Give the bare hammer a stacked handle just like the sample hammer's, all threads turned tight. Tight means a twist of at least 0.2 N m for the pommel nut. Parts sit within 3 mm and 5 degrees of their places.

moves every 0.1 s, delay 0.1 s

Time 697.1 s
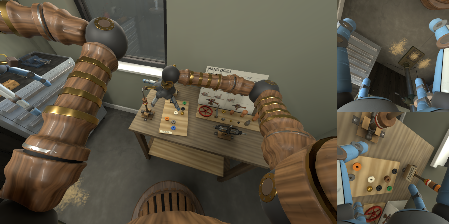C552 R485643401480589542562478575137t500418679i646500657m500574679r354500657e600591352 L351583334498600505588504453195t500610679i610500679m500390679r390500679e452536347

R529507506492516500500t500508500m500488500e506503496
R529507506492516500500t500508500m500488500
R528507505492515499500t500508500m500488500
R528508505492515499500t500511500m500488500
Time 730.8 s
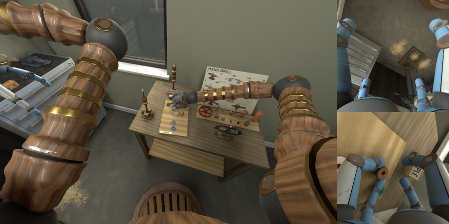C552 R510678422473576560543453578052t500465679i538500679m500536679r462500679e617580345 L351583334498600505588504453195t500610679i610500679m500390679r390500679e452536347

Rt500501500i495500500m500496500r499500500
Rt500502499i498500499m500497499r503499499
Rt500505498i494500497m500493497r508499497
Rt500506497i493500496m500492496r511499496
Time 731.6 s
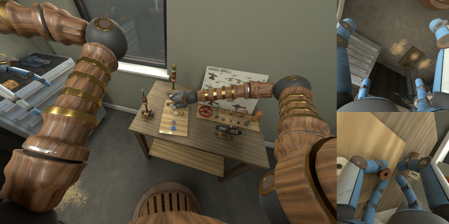C552 R510676422473575560543453578034t500470678i526500676m500524675r468504678e617580344 L351583334498600505588504453195t500610679i610500679m500390679r390500679e452536347

R481460490e491473509
R475456487500498500500e488470510
R471456487500495500500e487469510
R468457486500492500500e485467509
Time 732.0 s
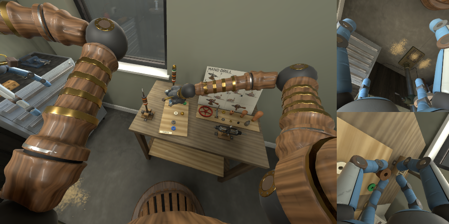C552 R501660418472575559541453578034t500470678i525500676m500524675r467503678e615569347 L351584334498600505588504453195t500610679i610500679m500390679r390500679e452536347

R468458485500491500500e484467508
R468458485500492500500e484468507
R467458486500493500500r507493497e482469507
R467458486500495500500e479471507
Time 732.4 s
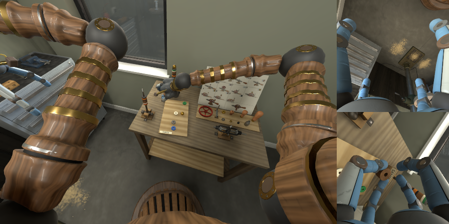C552 R487641411465575556531453583034t500470678i525500676m500524675r467503678e609554350 L351583334498600505588504453195t500610679i610500679m500390679r390500679e452536347

R467458486e476473507
R467458487e474474507
R466459487e473474506
R465460487e470477506
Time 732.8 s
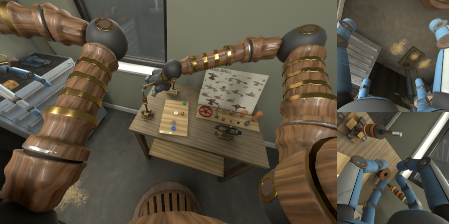C552 R473623406463575554529453584034t500470678i525500676m500524675r467503678e599542353 L351583334498600505588504453195t500610679i610500679m500390679r390500679e452536347

R463464486e468483507
R465475486e470488507
R470487487e472495507
R482494492e483500505
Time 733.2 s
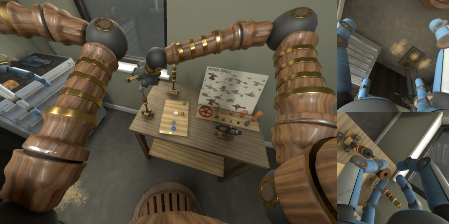C552 R457610400463575554528453584034t500470678i525500676m500524675r467503678e586532356 L351583334498600505588504453195t500610679i610500679m500390679r390500679e452536347

Re495502502
R502500499500500501500
hold
hold
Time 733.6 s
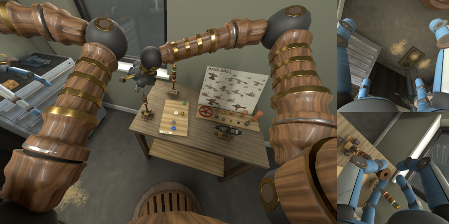C552 R454609399463575554529454584034t500470678i525500676m500524675r467503678e581532356 L351583334498600505588504453195t500610679i610500679m500390679r390500679e452536347

R499503498
R498507498
R499507499499500501500
R500506500
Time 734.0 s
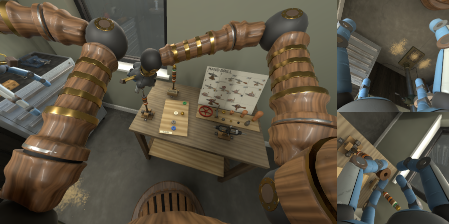C552 R454612399463575554529454584034t500470678i525500676m500524675r467503678e581533357 L351583334498600505588504453195t500610679i610500679m500390679r390500679e452536347

R501506499
R500506498e498504502
R500506498
R500507499
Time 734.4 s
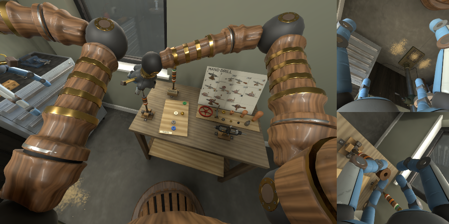C552 R453615399462575554529455584034t500470678i525500676m500524675r467503678e581536358 L351583334498600505588504453195t500610679i610500679m500390679r390500679e452536347

R501511499
R501516499
R501523499e496517505
R500527499e496518505
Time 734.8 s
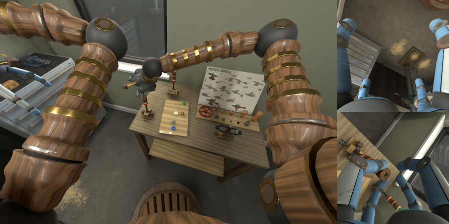C552 R454621399462576554529455584034t500470678i525500676m500524675r467503678e581540359 L351583334498600505588504453195t500610679i610500679m500390679r390500679e452536347

R500522498e497517504
R501515498e498514503
Re499506501
R500501499
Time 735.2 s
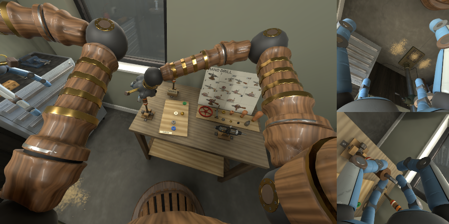C552 R454630399462576554529455584034t500470678i525500676m500524675r467503678e580546360 L351584334498600505588504453195t500610679i610500679m500390679r390500679e452536347

hold
hold
Ri501500500m500501500r506496498
Rt500493503i517500506m500512505r491496504
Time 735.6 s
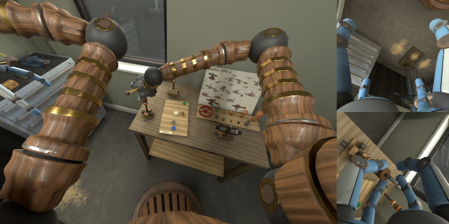C552 R454630399462576554529455584034t500470678i525500676m500524675r467503678e580546360 L351583334498600505588504453195t500610679i610500679m500390679r390500679e452536347

Rt500467508i558500510m500533509r459496508
Rt500441506i585500500m500561508r413497495
Rt500437498i596500477m500563501r412500483
Rt500462495i564500474r440501478
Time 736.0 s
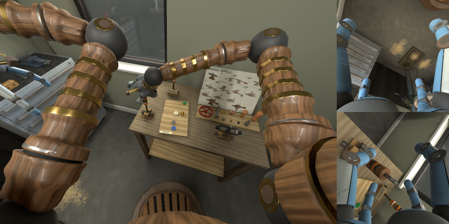C552 R453630399462576554529455584127t500423686i595500684m500569686r404499684e580546360 L351583334498600505588504453195t500610679i610500679m500390679r390500679e452536347

Rt500479494m500530493r473501485
Rt500490497i511500491r484500489
Ri506500495r488500491
Rt500497499m500503499
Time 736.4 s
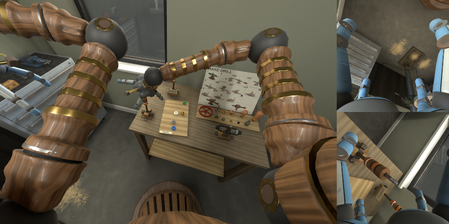C552 R454630399462576554529455584195t500392679i643500660m500608679r359500662e580546360 L351583334498600505588504453195t500610679i610500679m500390679r390500679e452536347

Rt500497500i502500498
R502499499t500507500m500497500
R507498502t500514500m500492500
R513498505m500488500
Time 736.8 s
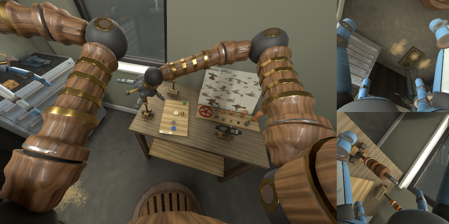C552 R454630399462576554529455584193t500394679i646500658m500607679r355500659e580546360 L351583334498600505588504453195t500610679i610500679m500390679r390500679e452536347

R520500508499500499500t500508500m500489500e514498496
R525504510498500498500t500505500m500489500e518494494
R528509510496500497500t500505500m500489500e517496494
R527514509494499496500t500505500m500489500e514498495
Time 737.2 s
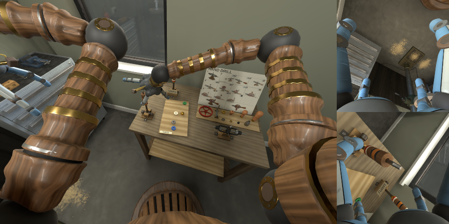C552 R463631403464577552528456585166t500406679i646500657m500592679r355500659e586544358 L351583334498600505588504453195t500610679i610500679m500390679r390500679e452536347

R526518508493499495500t500507500m500489500e509499497
R525521506492500494500t500507500m500489500e507500498
R524522504492500494500t500508500m500489500e502504500
R523523503492500494500t500508500m500489500e502503500
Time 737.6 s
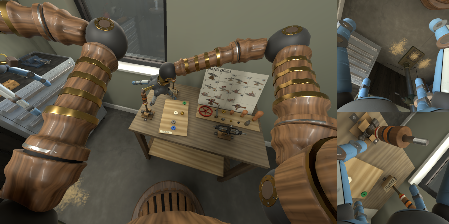C552 R475640406470585543524464590144t500415679i646500657m500578679r355500659e591543356 L351583334498600505588504453195t500610679i610500679m500390679r390500679e452536347

R522523503492500494500t500508500m500488500
R522523501491499494500t500508500m500488500
R523523499491499494500t500508500m500488500
R524523498491500493500t500508500m500488500
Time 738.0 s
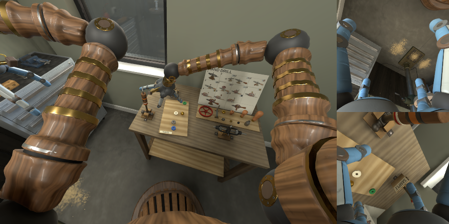C552 R485651407477592531520473594119t500425679i646500657m500564679r355500659e593545356 L351583334498600505588504453195t500610679i610500679m500390679r390500679e452536347

R523523497492500493500t500510500m500488500e496509503
R522522495492500494500t500512500m500487500e496509503
R522522492492500494500t500512500m500487495
R521522490492499494500t500513499m500487489
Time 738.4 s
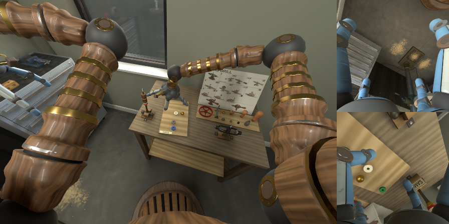C552 R495661405486597519518484597091t500439679i646500657m500549679r355500659e593549357 L351583334498600505588504453195t500610679i610500679m500390679r390500679e452536347

R522522490492499494500t500513499m500489487
R521522489492500494500t500513496m500489489e498512502
R520522489493500494500t500511492m500496494e495512503
R519521490494500495500t500510489m500496497e498514502
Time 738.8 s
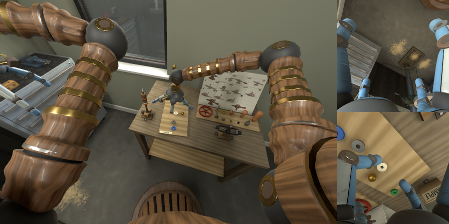C552 R504672401494600507516494598058t500456676i646500657m500533664r355500659e594554357 L351583334498600505588504453195t500610679i610500679m500390679r390500679e452536347

R515518492495500496500t500512488e498514502
R510515495496500497500t500506498i499500501m500495499r499500499e497513502
R505508497t500498502i501500500m500499500e496508502
Rt500499498
